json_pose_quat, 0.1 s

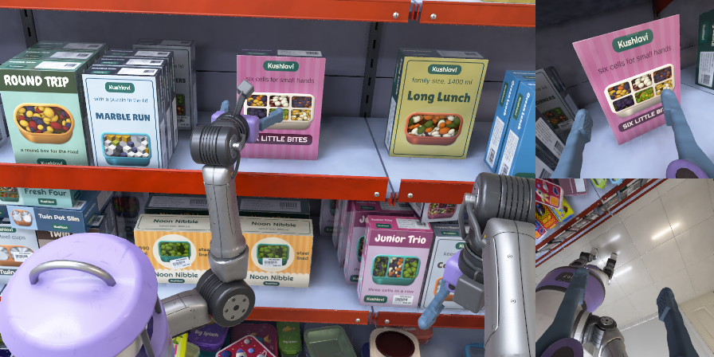R 409 -261 1439, 0 0 -100, 0 -100 0, 100. L 553 319 1550, 86 50 -7, 50 -86 0, 100. Camera -137 -431 1944, 62 63 -47, 72 -69 3
{"right": {"position": [0.409, -0.261, 1.439], "rotation": [0.001, -1.000, 0.000, 0.000], "gripper": 0.100}, "left": {"position": [0.553, 0.319, 1.550], "rotation": [0.179, -0.706, -0.189, -0.658], "gripper": 0.100}}

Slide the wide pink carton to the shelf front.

{"right": {"position": [0.409, -0.260, 1.439]}, "left": {"position": [0.573, 0.342, 1.522], "rotation": [0.154, -0.708, -0.163, -0.670]}}
